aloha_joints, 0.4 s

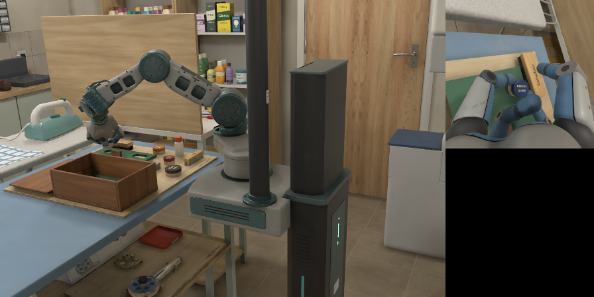R joints 44 -74 50 77 55 32 134, 707 -96 66, 41 -57 -71, -81 -59 0, 31, tips 0 -24 158, 57 0 157, 0 26 158, 24 0 98. Torso joints 574. Base. Camera -558 1188 584, 48 -82 -31, -87 -49 -4
[0.775, -1.288, 0.871, 1.339, 0.958, 0.556, 2.338, 0.20, 0.000, -0.024, 0.158, 0.057, 0.000, 0.157, 0.000, 0.026, 0.158, 0.024, 0.000, 0.098, 0.574, 0.000, 0.000, 0.000]

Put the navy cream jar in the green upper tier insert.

[0.770, -1.278, 0.903, 1.330, 0.950, 0.542, 2.368, 0.10, 0.000, -0.020, 0.156, 0.058, 0.000, 0.157, 0.000, 0.019, 0.156, 0.023, 0.000, 0.098, 0.574, 0.000, 0.000, 0.000]
